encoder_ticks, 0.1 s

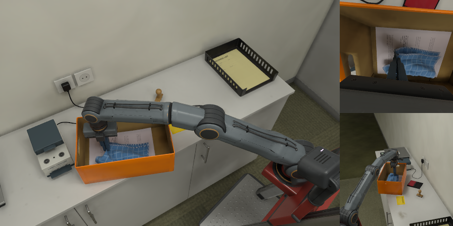R joints -39 58 37 0 85 78, 695 502 67, 0 0 -100, -64 -77 0, 3. Torso joints 532. Camera 46 759 1174, 43 -43 -80, -70 -72 1
1607,2712,2467,2049,3014,2938,3,532

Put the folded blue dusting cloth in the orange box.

1607,2723,2479,2056,2967,2907,4,532
